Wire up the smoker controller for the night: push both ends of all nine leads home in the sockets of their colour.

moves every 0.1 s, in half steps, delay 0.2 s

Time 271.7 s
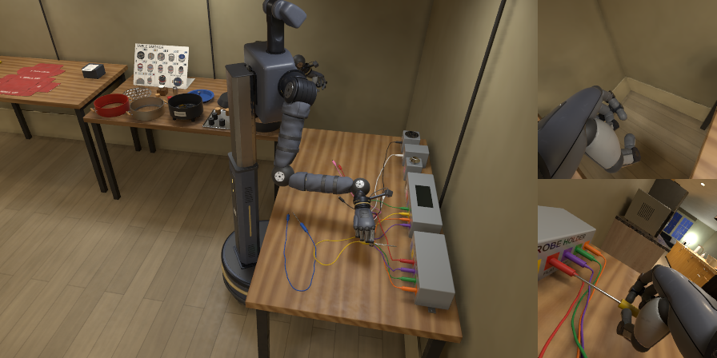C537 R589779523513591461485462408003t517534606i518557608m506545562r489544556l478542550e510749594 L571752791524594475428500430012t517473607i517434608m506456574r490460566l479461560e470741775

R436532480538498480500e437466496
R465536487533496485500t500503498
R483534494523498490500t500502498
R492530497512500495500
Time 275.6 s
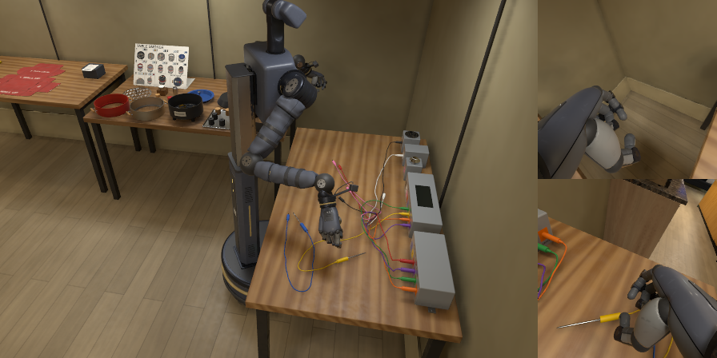C537 R563772520534594493480500402012t518527607i517566608m506543574r490540566l478540559e482733590 L571752791524594475428500430012t517473607i517434608m506456574r490460566l479461560e470741775

R495514494500484500500
R493522491500476500500
R491530487500468500500
R490536483500460500500
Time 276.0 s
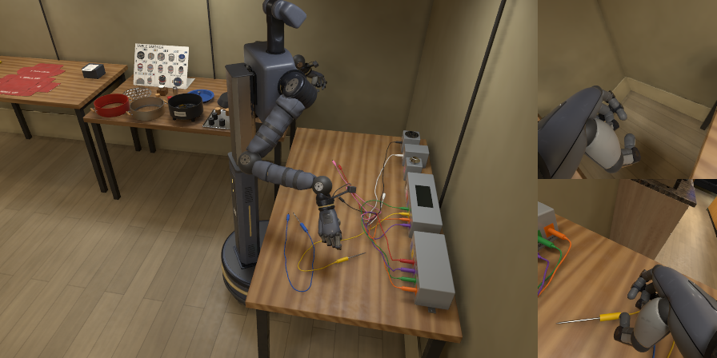C537 R563774519534594496489500401012t518527607i517566608m506543574r490540566l479539560e481731589 L571752791524594475428500431012t517473607i517434608m506456574r490460566l479461560e470741775

R490540483500456500500
R491538487500458500500e485454465
R493532491500466498500e496470474
R497526494500476498500e503486484
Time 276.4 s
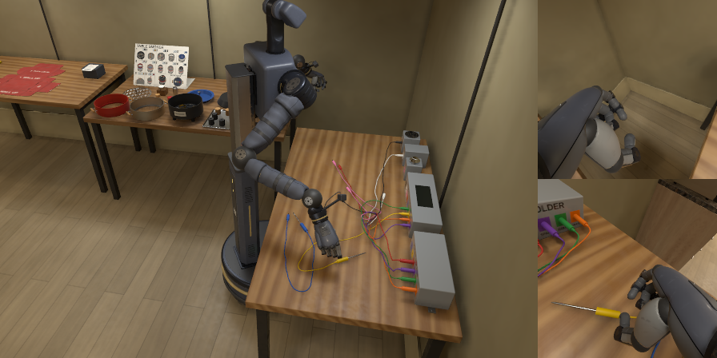C537 R561783516533594507519501402012t518527607i517566608m506543574r490540566l479539560e476723584 L571752791524594475428500431012t517473607i517434608m506456574r490460566l479461560e470741775

R500522498500484500500e505494489
R500514500500492500500e503498494
hold
hold
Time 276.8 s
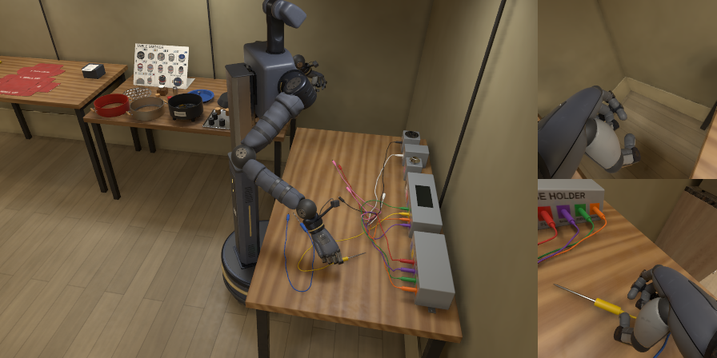C537 R560788516532594512535500406012t518527607i517566608m506543574r490540566l479539560e475718580 L571752791524594475428500431012t517473607i517434608m506456574r490460566l479461560e470741775

hold
R513504505e509524511
R525510510e520544520
R529524511e526544518
R525536510e525532510
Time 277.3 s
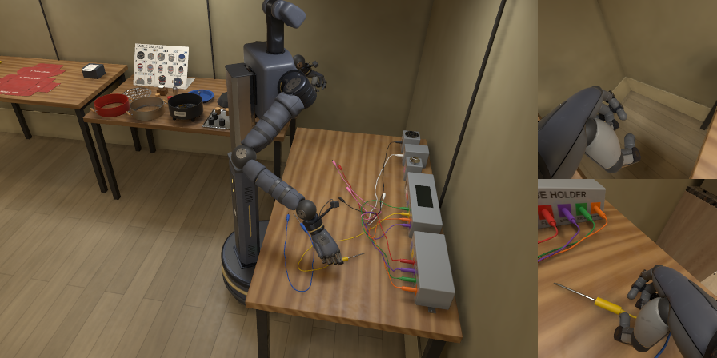C537 R561789516532594513535500406012t518527607i517566608m506543574r490540566l479539560e476720580 L571752791524594475428500431012t517473607i517434608m506456574r490460566l479461560e470741775

R513532505e519522506
R504518500
R500508500
hold
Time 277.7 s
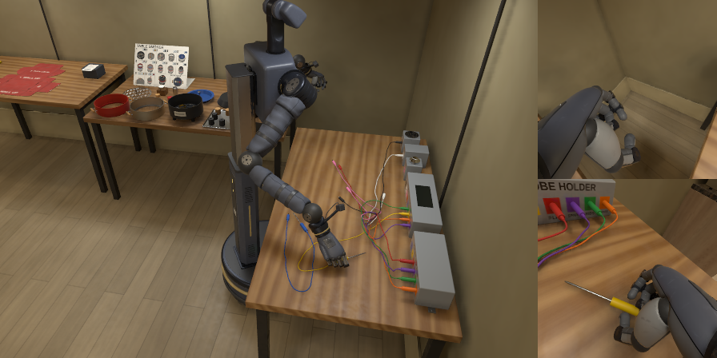C537 R566795518532594513535500407012t518527607i517566608m506543574r490540566l479539560e481728583 L571752791524594475428500431012t517473607i517434608m506456574r490460566l479461560e470741775

Rm500500501
R500502500
hold
Rt500505500i501496500
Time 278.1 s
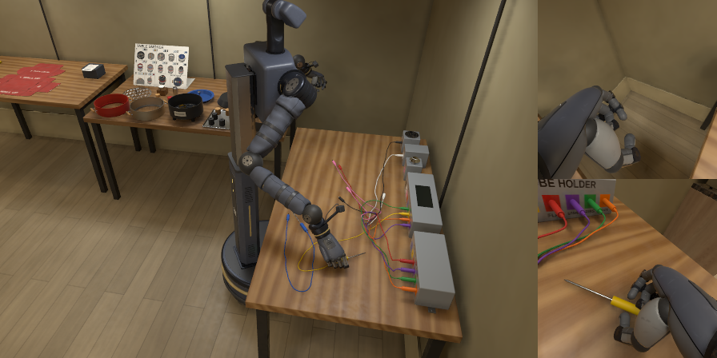C537 R566796518532594512535500406012t518527607i517566608m506543574r490540566l479539560e482728583 L571752791524594475428500431012t517473607i517434608m506456574r490460566l479461560e470741775

Ri501495500
Ri501495500
Rt500502500i500495500
Ri500495500
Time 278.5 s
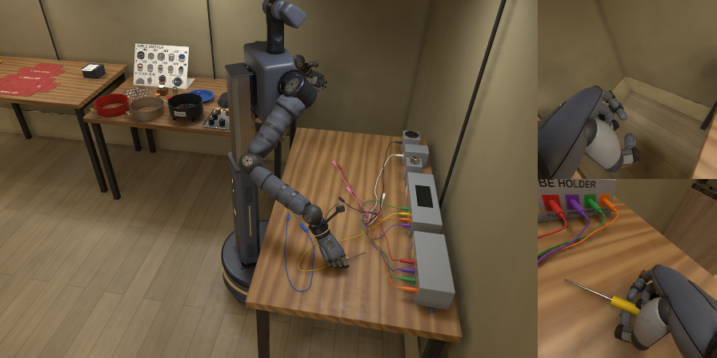C537 R566796518532594512535500406007t518531607i518563608m506543574r490540566l479539560e482728583 L571752791524594475428500430012t517473607i517434608m506456574r490460566l479461560e470741775

Rt500497500i500495500
Rt500500499i500498499
Rt501504497i501496497m500500498r500500498l500501498
Rt501509496i501494496m500500497r500500497l501500497
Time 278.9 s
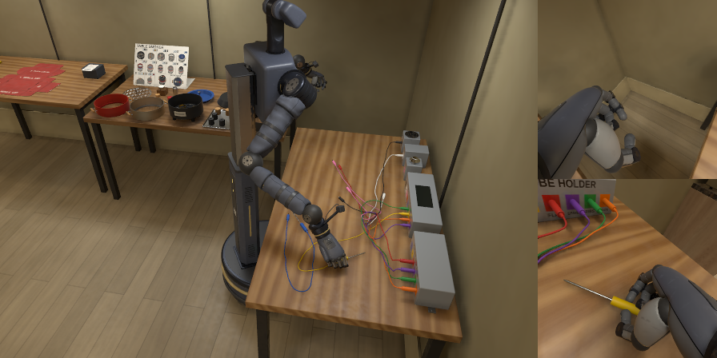C537 R566796518532594512535500406004t518532607i518558608m506543574r490540566l479539560e482728583 L571752791524594475428500430012t517473607i517434608m506456574r490460566l479461560e470741775

Rm500500497r500500497l501500497
Rt500508497i501492497m500500497r500500497l501500498
Rt500505499i501494498m500500497r500500497l500500498
R500500500t500503499i501496498m500500497r500500497l500500498
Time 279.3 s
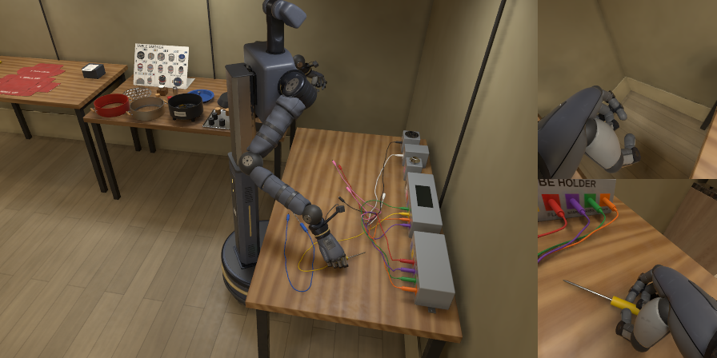C537 R566796518532594513535500406002t518534605i519557607m507543571r490540563l479539557e482728583 L571752791524594475428500430012t517473607i517434608m506456574r490460566l479461560e470741775

Ri501496498m500500497r500500497l500500498
Rm500500497l500501498
Rr500501498
Rm500501498l500501499
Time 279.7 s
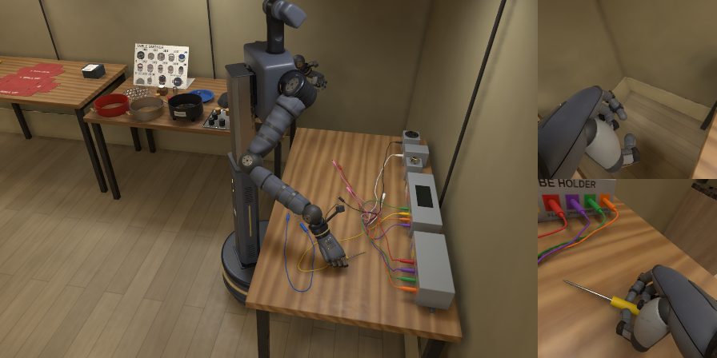C537 R566796518532594512535500406002t518534606i519557608m507543567r490540560l479539554e482728583 L571752791524594475428500431012t517473607i517434608m506456574r490460566l479461560e470741775

R500496500t500505498i501494497r500501499l500501499
R500490500t500506497r500501499l500501499
R504474500502502502500i501493496m500501499r500501499l500501499
R508452501509506505500r500501499
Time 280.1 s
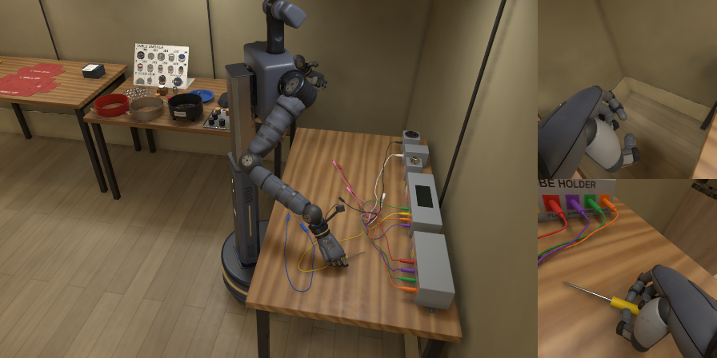C537 R566795518532594513535500406002t518534606i519557608m507544564r490541558l478541552e482728583 L571752791524594475428500431012t517473607i517434608m506456574r490460566l479461560e470741775

R525434506513514505500m500500499
R550428515510524503500r499501499
R568442522496534502500t501508496i502491495
R575472525478538500500t501509495i502490494r500501499
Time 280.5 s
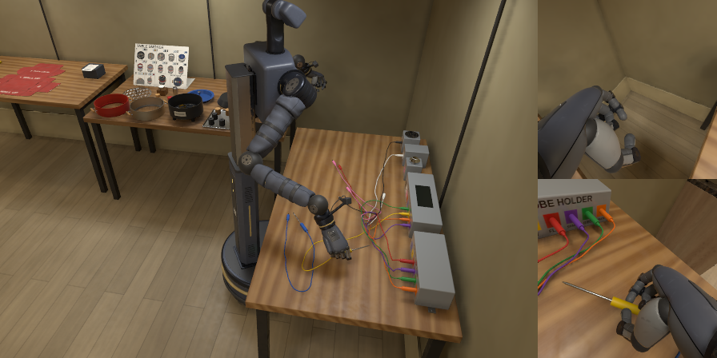C537 R570784519531594516528507404002t518534606i518557608m507545563r490542557l478542551e482727581 L571752791524594475428500430012t517473607i517434608m506456574r490460566l479461560e470741775

R569502528464538499500t501511495i502489494r500501499e574582557
R559518525458538500500t501512494i502488493e569568554
R546522518458532500500t502514493i503487492e560548541
R533524511462524502500e551534531
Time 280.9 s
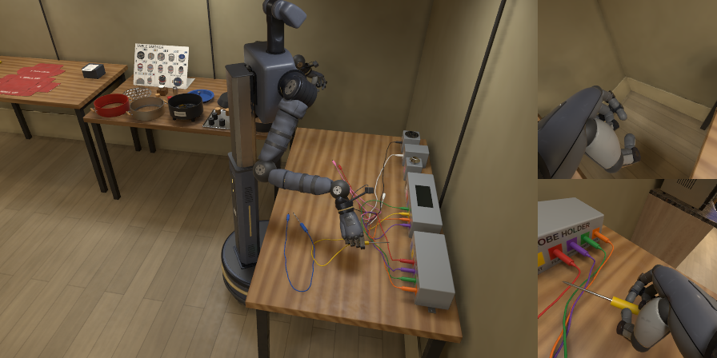C537 R585780523532594489499489401002t518534606i519557607m507545563r490543556l478542551e495740588 L571752791524594475428500430012t517473607i517434608m506456574r490460566l479461560e470741775

R525522506472518503500t502510495i499490494l500500499e540520516
R520520502482512502500t501505497i501494497m500500499e530510501
R514514499490506501500e520504494
R506506499496502500500e508502497
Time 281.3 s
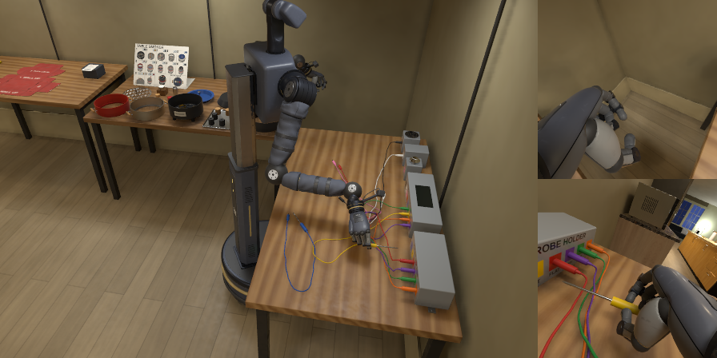C537 R592784525526588462483465408002t518534606i519557608m507545563r490543556l478542551e506748594 L571752791524594475428500431012t517473607i517434608m506456574r490460566l479461560e470741775

Re502500500
hold
hold
R512504497
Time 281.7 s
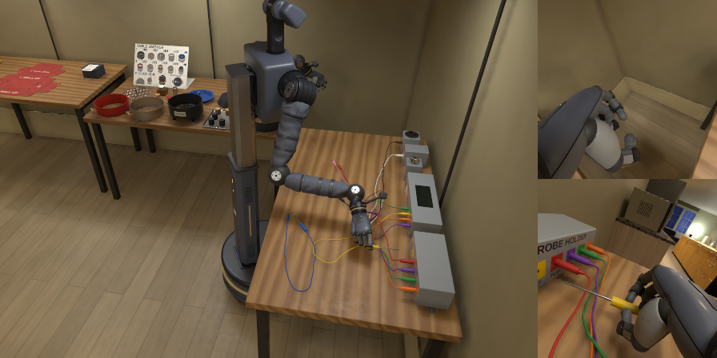C537 R593786524526587458481462409002t518534606i518557608m507545562r490543556l478542550e509749594 L571752791524594475428500431012t517473607i517434608m506456574r490460566l479461560e470741775

R526506496500502498500
R536506495500502496500
R539506492
R531502493
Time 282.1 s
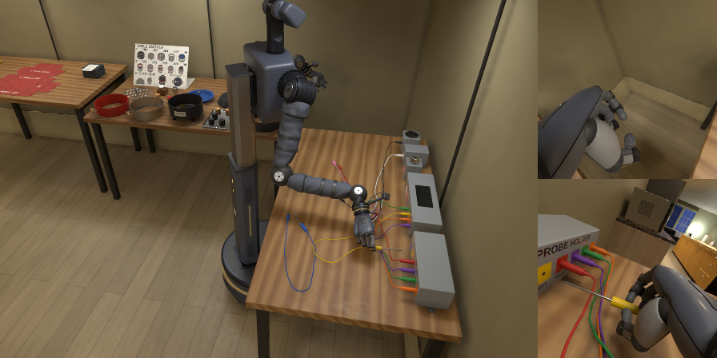C537 R597786524526587458480462410002t518534606i518557608m507545562r490543556l478542550e512750594 L571752791524594475428500430012t517473607i517434608m506456574r490460566l479461560e470741775

R518498496
R510500499
R508500499
R508500499
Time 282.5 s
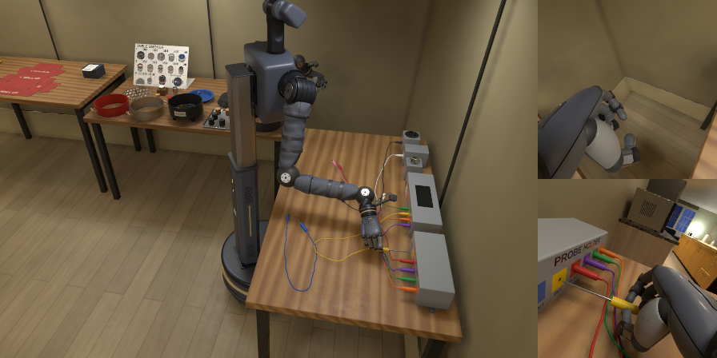C537 R603787522527587458480463410002t518534606i518557608m507545562r490543556l478542550e518750593 L571752791524594475428500430012t517473607i517434608m506456574r490460566l479461560e470741775

R506500499
R506500497
R508498497
R510498499500500498500t501506497i501493496
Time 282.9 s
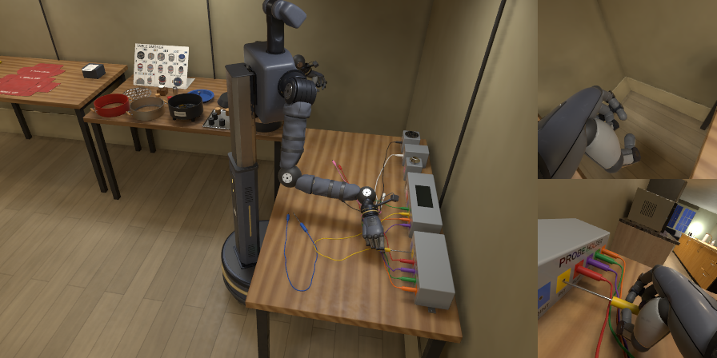C537 R604787522526587458480463410002t518534606i518557608m507545562r490543556l478542550e520751593 L571752791524594475428500431012t517473607i517434608m506456574r490460566l479461560e470741775

R512498499t502507497i502491495m500500501
Rt502509496i502490494
Rt503510495i503489493
Rt503512494i503487492
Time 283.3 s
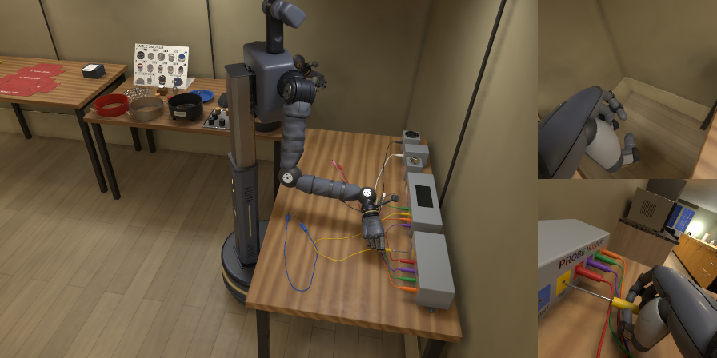C537 R605787522527587458479463410002t517534606i519557608m507545563r490543556l478542550e521751593 L571752791524594475428500431012t517473607i517434608m506456574r490460566l479461560e470741775

Rt503513493i500486491
R508500501t504513494i498485490
Rt505514494i502485491
hold
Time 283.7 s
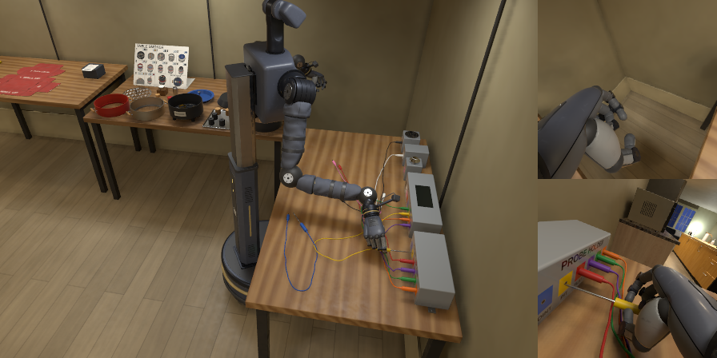C537 R605787522527587458479463410001t515535605i520557608m507545563r490543556l478542550e521751593 L571752791524594475428500431012t517473607i517434608m506456574r490460566l479461560e470741775

R500500500
R494500503e491496495
R480500504
R468500505t504510495i502489493m500500499
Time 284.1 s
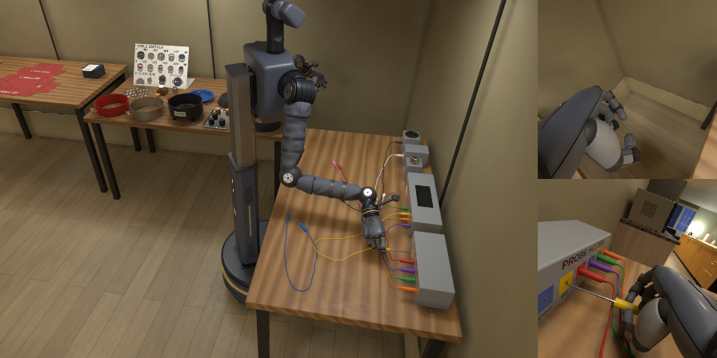C537 R605787522527587458479463410001t516534606i518557608m507545563r490543556l478542550e521751593 L571752791524594475428500430012t517473607i517434608m506456574r490460566l479461560e470741775

R468500505t504506498i502493496
R478498504t503506498
R488500503
Ri501492495
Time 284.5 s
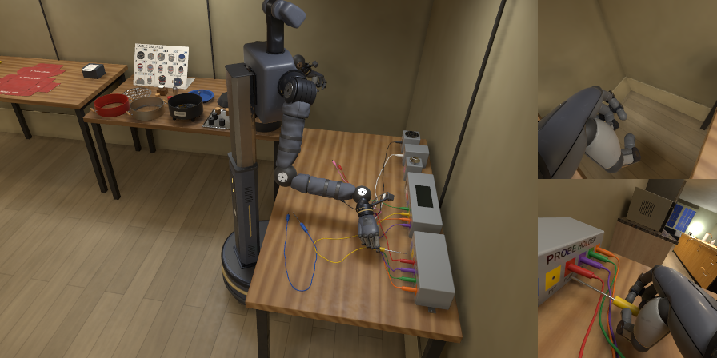C537 R599787523527587458479463410002t518534606i519557608m507545562r490543556l478542550e516750593 L571752791524594475428500430012t517473607i517434608m506456574r490460566l479461560e470741775

hold
hold
R506500499500498504500
R512500497501494508500
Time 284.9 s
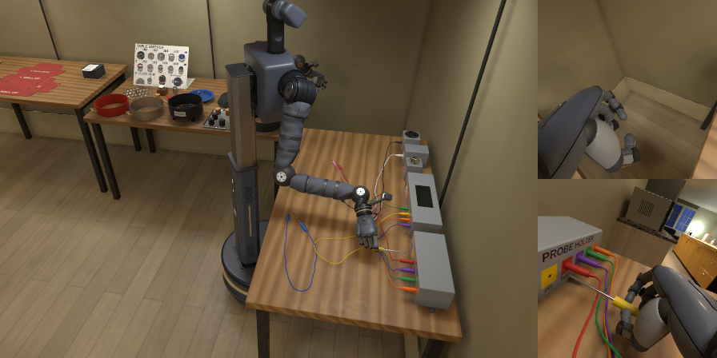C537 R599787523527587458479463410002t518534607i519557608m507545562r490543556l478542550e514750594 L571752791524594475428500430012t517473607i517434608m506456574r490460566l479461560e470741775

R518500494501490510500
R520500494503490510500
R516500497503494506500
R512500497500498502500
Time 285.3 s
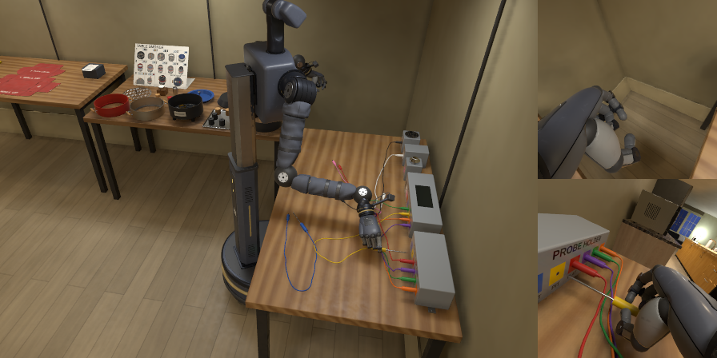C537 R601787523524588460486462408002t518534607i519557608m507545562r490543556l478542550e516749591 L571752791524594475428500431012t517473607i517434608m506456574r490460566l479461560e470741775

R510500499
R508498499
R506500499
R506500497
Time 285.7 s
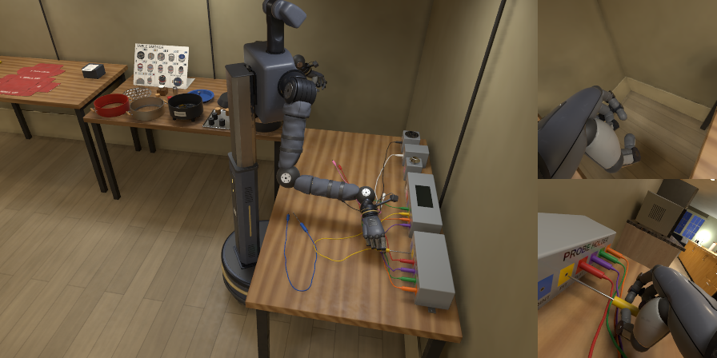C537 R604787522523589461489463408002t518534607i519557608m507545562r490543556l478542550e518749590 L571752791524594475428500431012t517473607i517434608m506456574r490460566l479461560e470741775

R508500497
R508500499
R506500499
R506500499
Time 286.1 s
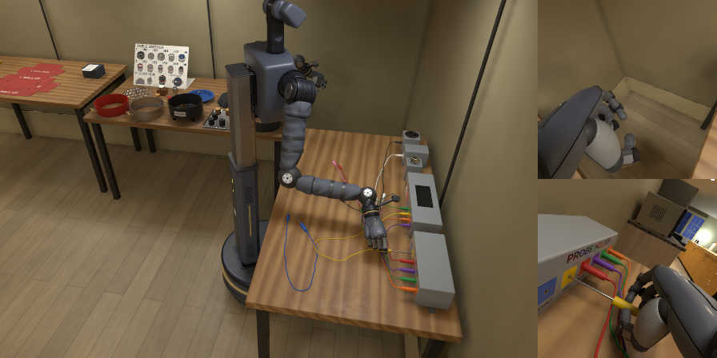C537 R605787522523589461489463408002t518534607i519557608m507545562r490543556l478542550e520749589 L571752791524594475428500431012t517473607i517434608m506456574r490460566l479461560e470741775

hold
hold
hold
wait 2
R502500502t502510496i502489493m500500501l501500501
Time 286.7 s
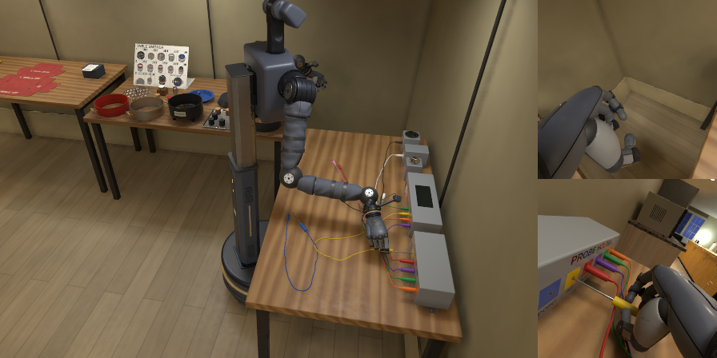C537 R607787522523589461489463408002t519534607i519557608m507545562r490543556l478542550e521749589 L571752791524594475428500430012t517473607i517434608m506456574r490460566l479461560e470741775

R504500502t502512495i502487492
R506500501i501487491
R508498499t501515493i501484488
R514498499t501514493i502485489m500500499
R522498496t502512495i503487492e521498490
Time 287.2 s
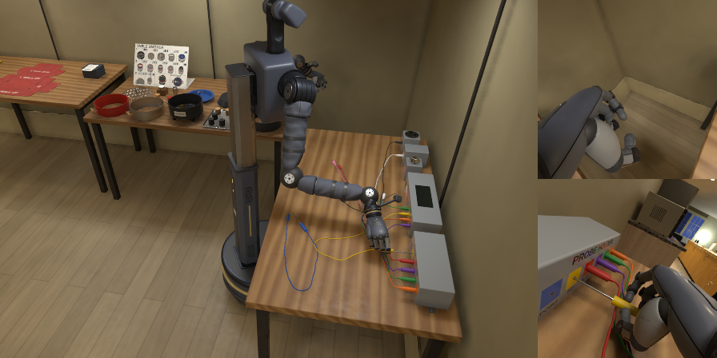C537 R607787522523589461488463408002t519534607i519557609m507545563r490543556l478542551e522749589 L571752791524594475428500431012t517473607i517434608m506456574r490460566l479461560e470741775

R531500493e529496487
R537500493t500516491i503485490
R541500492t500513493i503487492
R548498494t501514492i503486491
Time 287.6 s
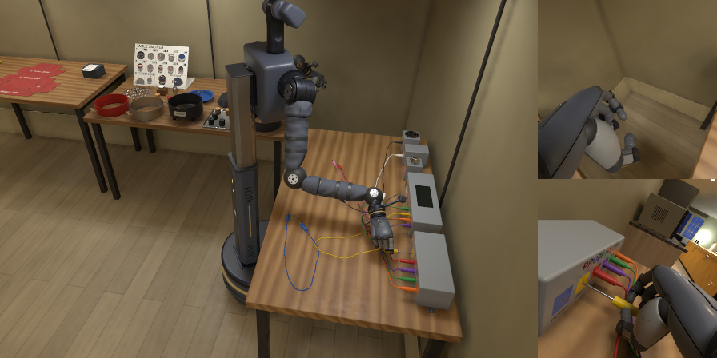C537 R612787521523589461488463408002t519534607i518557608m507545562r490543556l478542551e526749588 L571752791524594475428500431012t517473607i517434608m506456574r490460566l479461560e470741775

R551500491t503517490i504483489m500500501
R557500491t504519489i504481487
R556498495t506521487i505479485
R546498498t506523485i505477482
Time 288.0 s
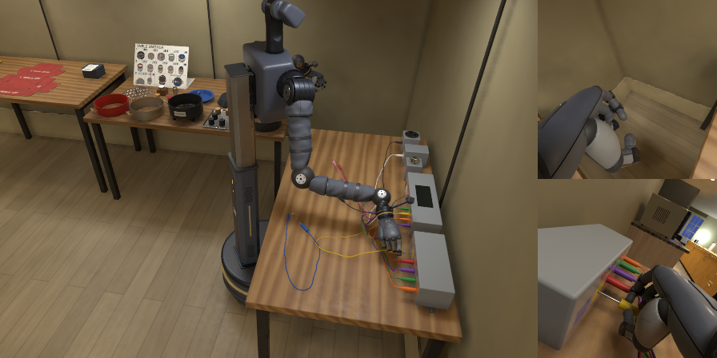C537 R618787519522589461488463408001t514534606i518557608m507545562r490543556l478542551e535748587 L570752791524594475428500431012t517473607i517434608m506456574r490460566l479461560e470741775

R532498499t506525483i506475480
R520498502
R512498503
hold
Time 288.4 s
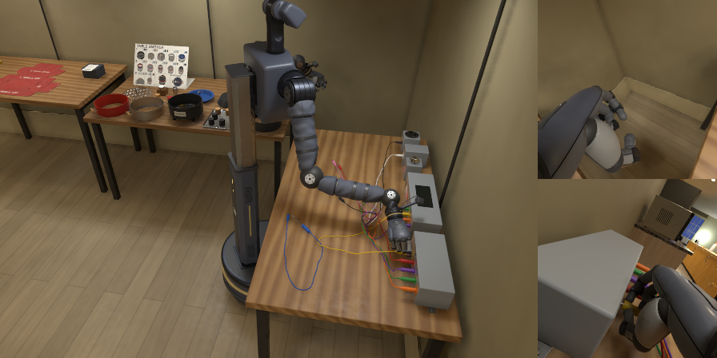C537 R626787518523589461488463408001t515535606i518557609m507545563r490543556l478542551e542747587 L571751791524594475428500431012t517473607i517434608m506456574r490460566l479461560e470741775

hold
hold
R513498505
hold
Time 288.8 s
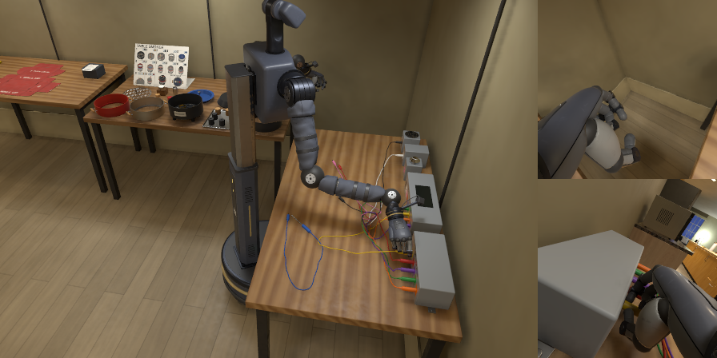C537 R627787518523589461488463408001t514535606i518557609m507545563r490543556l478542551e543747587 L571751791524594475428500431012t517473607i517434608m506456574r490460566l479461560e470741775

hold
R513496505
R514496503
hold
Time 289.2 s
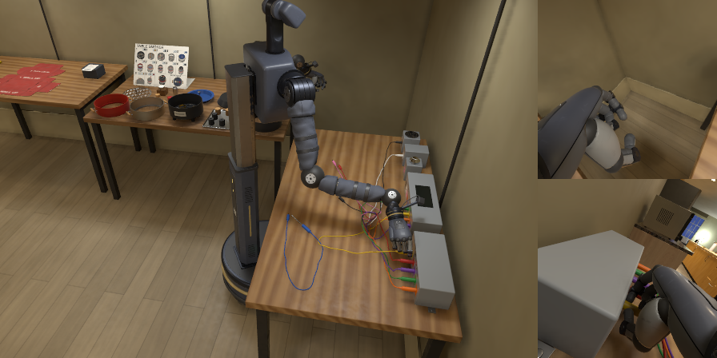C537 R627787518523589461487463408001t514535606i518558609m507545563r490543556l478542551e543747587 L571751791524594475428500431012t517473607i517434608m506456574r490460566l479461560e470741775

R514498503
hold
R514498505
hold
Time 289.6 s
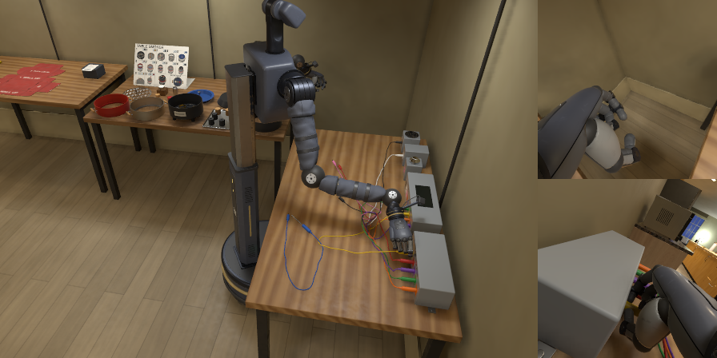C537 R627787518523589461487463408001t514535606i518557609m507545563r490543556l478542551e543747587 L571751791524594475428500431012t517473607i517434608m506456574r490460566l479461560e470741775

R514498505
R514498505
hold
hold
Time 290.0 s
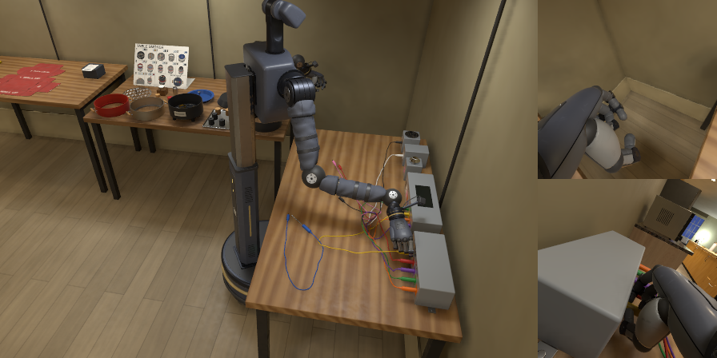C537 R628787518523589461487463408001t514536606i518558609m507545563r490543556l478542551e544747587 L571751791524594475428500431012t517473607i517434608m506456574r490460566l479461560e470741775

hold
R510498503500498500500t503513493i503485491
R506500501500500500500t500501500i500499500
R502500502t500498500i500501500
R500502500t500497500i499503500
Rt501496500i500503499
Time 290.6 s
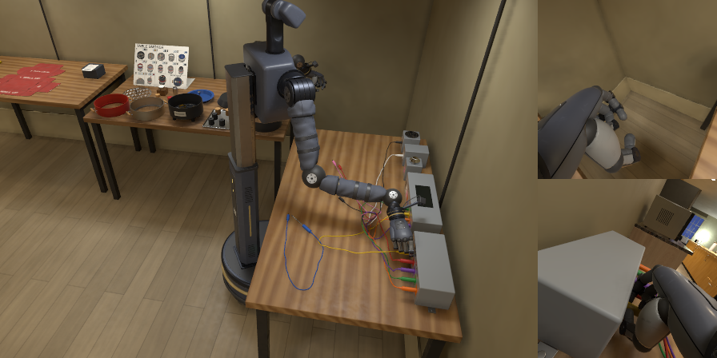C537 R628787518523589461487463408001t514535606i518558609m507545563r490543556l478542551e544747587 L571751791524594475428500430012t517473607i517434608m506456574r490460566l479461560e470741775

R496502500t501495500i499506499m500499503r500499502l500499501
R490500499500502500500t502498500i500505498m500500506r500500504l500500503 L500500498
R486500499i500502499m500500506r500499504l500498505
R476502502500504498500t502500500m500500506l500499503
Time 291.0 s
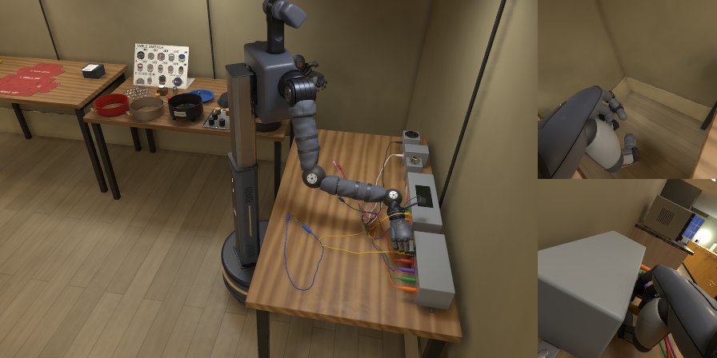C537 R628787518523589461488463408008t515530606i518563609m507544564r490543556l478542551e543747587 L571752791524594475428500430012t517473607i517434608m506456574r490460566l479461560e469741775

R462504505498506498500i500499500m500499505r500497504l501498504e468506503
R458502506498508498500t501500500m500499504r500498504e464506503
R464502505500506498500r500499505l501499503 L498500502
R474502504500504498500r500500502
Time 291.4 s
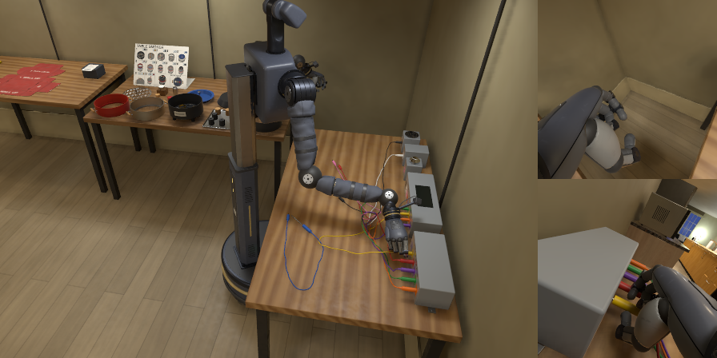C537 R622788518522589459484462409010t517530606i518565608m507544572r490541561l478540556e539748588 L571752791524594475428500430012t517473607i517434608m506456574r490460566l479461560e470741775

R486502503500502498500r500500502
hold
R498500500
hold
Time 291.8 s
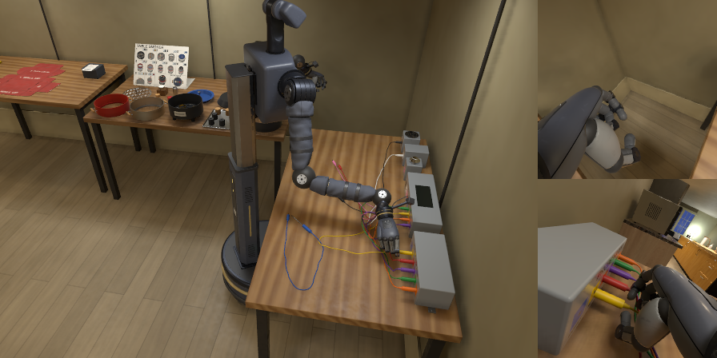C537 R616788519522588458480462410009t517530606i518565608m507543574r490540566l479539559e534749589 L571752791524594475428500431012t517473607i517434608m506456574r490460566l479461560e470741775

hold
Rt500504500i500496500
R498502502t500505500i500495500
R500502502i500495500
Ri500495500
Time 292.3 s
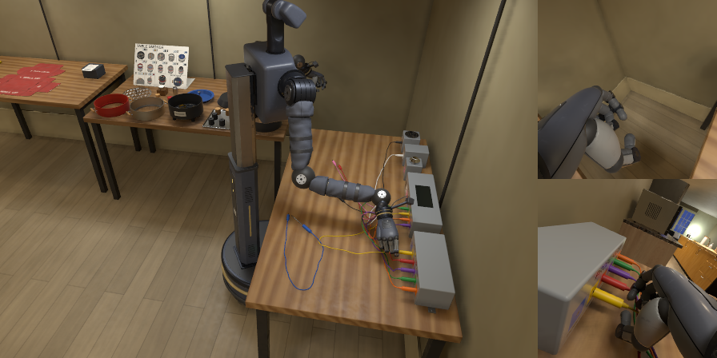C537 R616788519522588458480462409006t517532606i518562608m507543574r490540566l479539559e533749589 L571752791524594475428500431012t517473607i517434608m506456574r490460566l479461560e470741775

Rt500501500i500495500
Rt500501500i501495500
Rt500502500i501495499
Rt500503500i500495499
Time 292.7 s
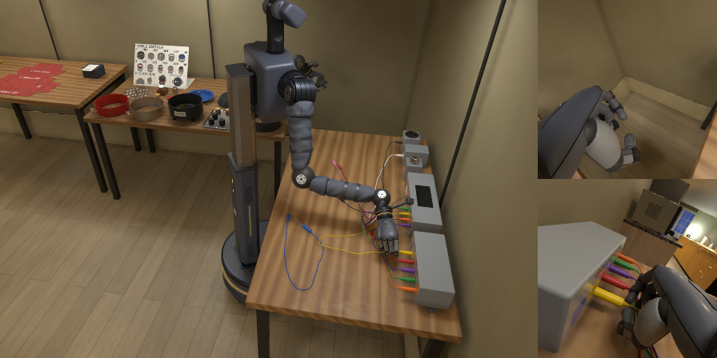C537 R616788520522588458480462409000t517535606i518556608m507543574r490540566l479539559e533749589 L571752791524594475428500431012t517473607i517434608m506456574r490460566l479461560e470741775

R504500500t500503500i500500499
R508500499t501504497i501495497r500500499
R512498499t502514491i503485490m500500498r500500497l500501498
R516498501t504522484i505478483m500500497l501500497
R520496500t505523484i506477482m500500497r500500497l501500497
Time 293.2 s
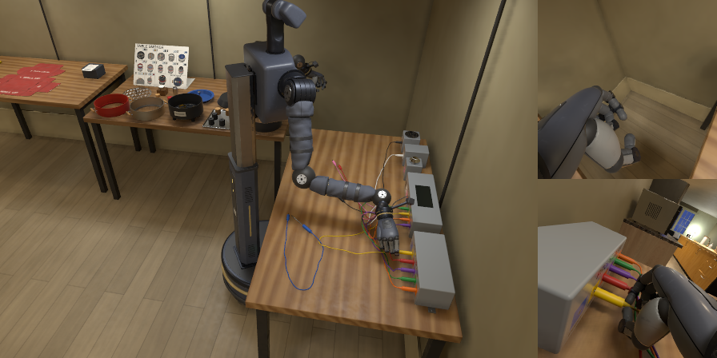C537 R616788519522588458480462409000t517537606i519554608m507543574r490540566l479539559e534749589 L571752791524594475428500431012t517473607i517434608m506456574r490460566l479461560e470741775

R524494500m500500497r500500497l501501497 L502500500
R526492502i505478483m500500497r500500497l501501498
R530482501t505522486i505479481m500500497r500500497l500500498
R532480503t505522485i505479482m500500497r500500497l500500498 L500502504
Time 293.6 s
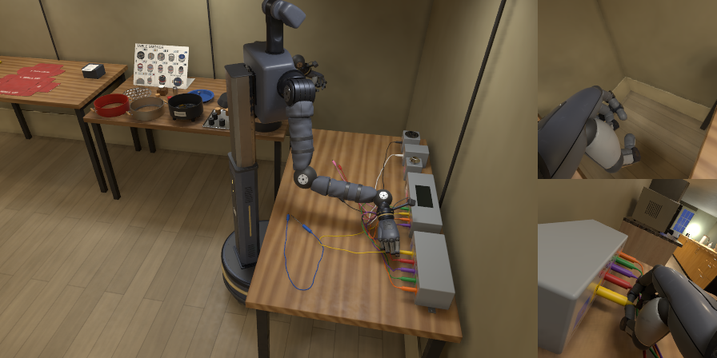C537 R617790519521589459480463409000t516541603i520549607m507543570r490540562l479539556e536749589 L571751790524594475428500431012t517473607i517434608m506456574r490460566l479461560e470741775

R534480503m500500497l500500498
Rt506522484i505478480m500500497r500501498l500501498
Rt507523483i506478479
Rm500501498r500501499l500501499
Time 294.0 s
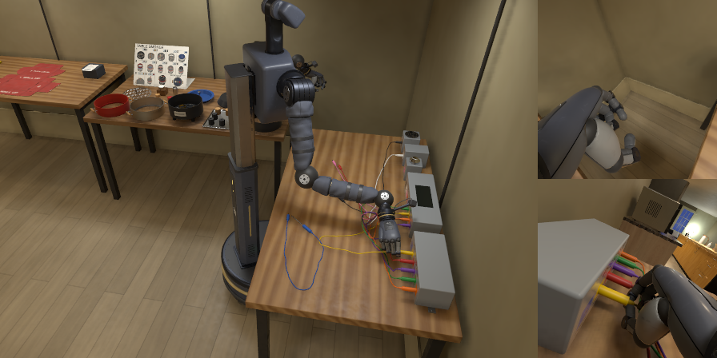C537 R618790519521589459479463409000t515543604i520549607m507543566r490540559l479540553e537749589 L570751791524594475428500431012t517473607i517434608m506456574r490460566l479461560e470741775

Rr500501499l500501499
R530480503m500501499
R520482502r499501499
R510482503i506477479r499501499
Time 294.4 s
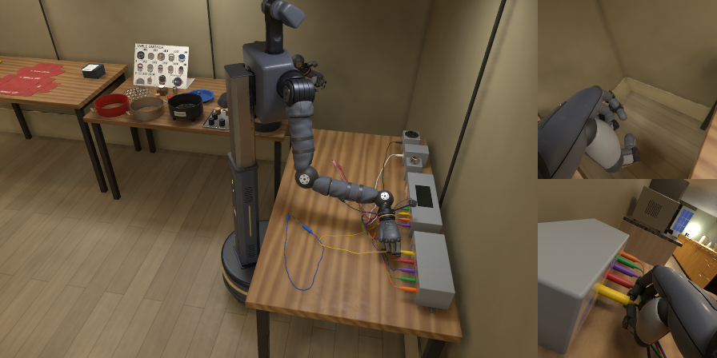C537 R618790519521589459479463409000t514544605i520549607m507544563r490541557l478541551e537749589 L570751791524594475428500431012t517473607i517434608m506456574r490460566l479461560e469741775

R502484502r499502499 L506504501
R498484504
hold
R500484504t509522483 L500500504
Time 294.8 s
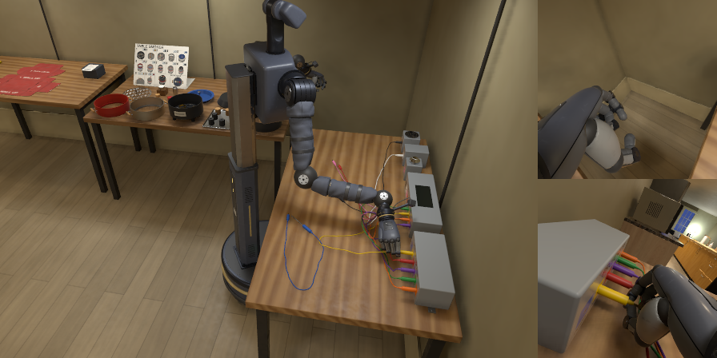C537 R618790519522588459480463409000t513544605i520548607m507544563r490542556l478541551e535749589 L571751791524594475428500430012t517473607i517434608m506456574r490460566l479461560e469741775

R498484504
hold
hold
R500486504t508514490i504487487m500500502r500499502l500499501
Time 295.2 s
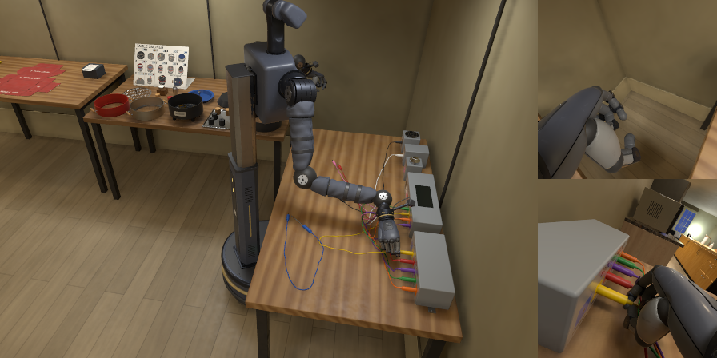C537 R617790519522589459481463409000t512545604i520547608m507544563r489543556l478541551e535750589 L571751790524594475428500430012t517473607i517434608m506456574r490460566l479461560e470741775

R502486502t506498499i500505497m499499504r500499504l501498506
R502486502t503485503i498517500m499499509r501497507l501498505
R502486504t504483503i498517500m500500505r500498507
R503490506t504485502i498512501m500500503r500499505l500500502 L496502502
